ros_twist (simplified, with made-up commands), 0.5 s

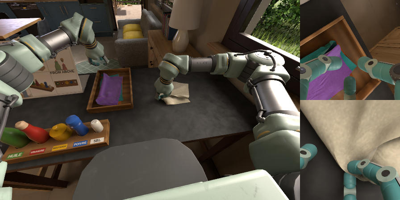R 521 -149 22, 25 4 -97, -95 -16 -25, 34, tips 0 -58 147, 6 1 145, -9 5 147. L 745 166 143, 51 3 -86, 86 -3 50, 26, tips 0 21 147, 18 -11 147, -18 -11 147. Base. Head -10 48. Camera 104 -14 478, 65 -12 -75, -17 -98 0

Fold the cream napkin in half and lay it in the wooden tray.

right_twist: {linear: {x: -0.026, y: 0.039, z: 0.001}, angular: {x: 0.00, y: 0.00, z: 0.00}}
right_gripper: {position: 0.019}
right_thumb: {thumb_x: 0.000, thumb_y: 0.000, thumb_z: 0.000}
right_index: {index_x: 0.000, index_y: 0.000, index_z: 0.000}
right_middle: {middle_x: 0.000, middle_y: 0.000, middle_z: 0.000}
left_twist: {linear: {x: 0.000, y: 0.000, z: 0.000}, angular: {x: 0.00, y: 0.00, z: 0.00}}
left_gripper: {position: 0.027}
left_thumb: {thumb_x: 0.000, thumb_y: 0.000, thumb_z: 0.000}
left_index: {index_x: 0.000, index_y: 0.000, index_z: 0.000}
left_middle: {middle_x: 0.000, middle_y: 0.000, middle_z: 0.000}
cmd_vel: {linear: {x: 0.000, y: 0.000}, angular: {z: 0.000}}
head: {pan: 0.00, tilt: 0.00}
